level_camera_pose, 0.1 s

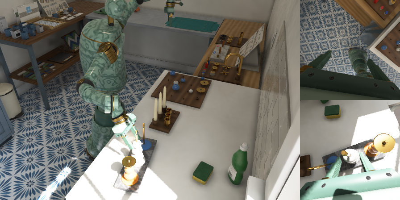R -65 803 790, 45 87 -21, -41 -1 -91, 55. L 158 631 1914, 1 100 0, 1 0 -100, 110. Base. Camera 945, 0 59 81, 100 -1 0
R484701448545587479459499409055 L540658729501600500501500400110 B500500500

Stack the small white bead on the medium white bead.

R479695452546587479460499409055 L539658729
